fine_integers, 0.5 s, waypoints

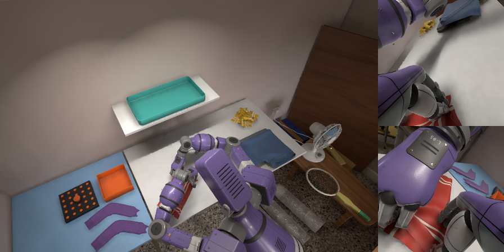R 548 -138 22, 1 0 -100, 5 100 0, 43, tips 15 18 124, 21 76 125, 4 75 125, -13 76 122. L 447 -144 17, 1 0 -100, -2 100 0, 0, tips 17 -42 125, 22 -53 126, 6 -51 126, -13 -47 121. Base. Camera 45 470 1329, 38 -56 -74, -85 -53 -3
54789,-13797,2215,712,31349,9,4308,1450,1754,12407,2142,7598,12511,372,7526,12513,-1280,7575,12174,44730,-14398,1661,-374,31267,-51,0,1650,-4225,12462,2189,-5303,12567,572,-5096,12592,-1275,-4728,12145,0,0,0

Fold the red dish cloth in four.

54811,-13864,1392,788,31336,33,3993,1534,2076,12399,2142,7402,12509,372,7225,12513,-1280,7275,12174,44739,-14339,1291,-465,31298,31,0,2043,-8093,10242,1894,-2950,11368,490,-3781,11880,-1272,-4792,12138,-53,-31,-4
